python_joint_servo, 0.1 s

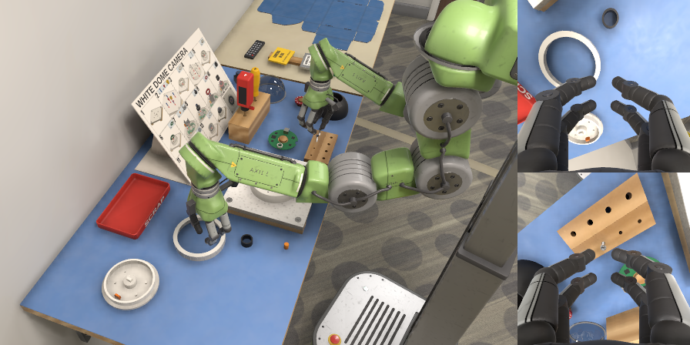R joints -9 -3 26 87 125 141 59, 464 -138 72, -1 1 -100, 26 97 0, 20, tips 18 -18 146, 18 18 146, -18 17 146, -18 -18 146. L joints 30 -16 70 51 49 -134 3, 441 406 130, 0 0 -100, -96 28 0, 19, tips 18 18 146, 18 -18 146, -18 -18 146, -18 18 146. Torso joints 830. Base. Camera -27 900 1042, 38 -57 -72, -82 -57 2
right.servo_j([-0.149, -0.058, 0.446, 1.523, 2.190, 2.467, 1.023])
right.gripper.move(0.020)
right.move_thumb(0.018, -0.018, 0.146)
right.move_index(0.018, 0.018, 0.146)
right.move_middle(-0.018, 0.017, 0.146)
right.move_ring(-0.018, -0.018, 0.146)
left.servo_j([0.524, -0.280, 1.229, 0.894, 0.863, -2.332, 0.059])
left.gripper.move(0.019)
left.move_thumb(0.018, 0.018, 0.146)
left.move_index(0.018, -0.018, 0.146)
left.move_middle(-0.018, -0.018, 0.146)
left.move_ring(-0.018, 0.018, 0.146)
torso.move(0.830)
base.move(0.000, 0.000, 0.000)

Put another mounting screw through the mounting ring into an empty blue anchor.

right.servo_j([-0.150, -0.056, 0.435, 1.525, 2.201, 2.450, 1.036])
left.servo_j([0.524, -0.280, 1.229, 0.893, 0.863, -2.332, 0.059])
left.gripper.move(0.020)
left.move_index(0.018, -0.019, 0.147)
left.move_middle(-0.018, -0.017, 0.146)
left.move_ring(-0.018, 0.019, 0.146)
